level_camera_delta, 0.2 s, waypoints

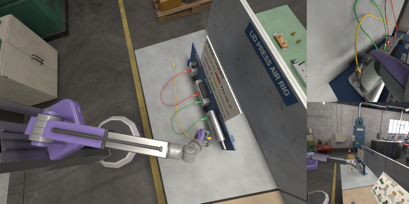R 183 900 47, 82 56 -8, -20 42 88, 0, tips 17 37 104, 19 59 104, 7 32 70, -8 29 63, -17 31 55. Base. Camera 980, -15 94 30, 99 16 0

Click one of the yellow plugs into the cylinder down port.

R501499500500502499500t502512493i502488493m500500500r500500499l501500502 B500500500
